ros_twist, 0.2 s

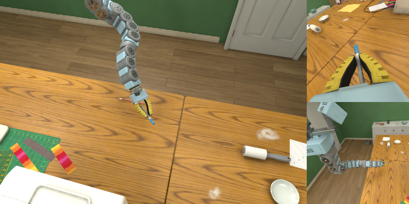R 681 251 90, 73 39 -56, 47 -89 0, 7. Base. Camera 1328 229 1107, -58 4 -81, 8 100 0

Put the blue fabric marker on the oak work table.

twist: {linear: {x: 0.000, y: 0.000, z: 0.000}, angular: {x: 0.00, y: 0.00, z: 0.00}}
gripper: {position: 0.002}
cmd_vel: {linear: {x: -0.015, y: -0.049}, angular: {z: 0.04}}
